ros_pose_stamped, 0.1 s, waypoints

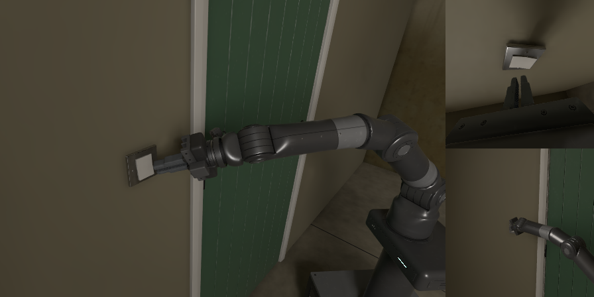R 952 200 1213, 93 -14 -34, -37 -31 -88, 7. Camera 883 788 1569, -11 -88 -46, -99 9 5
pose: {position: {x: 0.9518, y: 0.1998, z: 1.2131}, orientation: {x: -0.639, y: 0.511, z: -0.497, w: 0.289}}
gripper: {position: 0.0075}

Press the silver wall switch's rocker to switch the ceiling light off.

pose: {position: {x: 0.8952, y: 0.2302, z: 1.2186}, orientation: {x: -0.648, y: 0.520, z: -0.480, w: 0.281}}
gripper: {position: 0.0520}
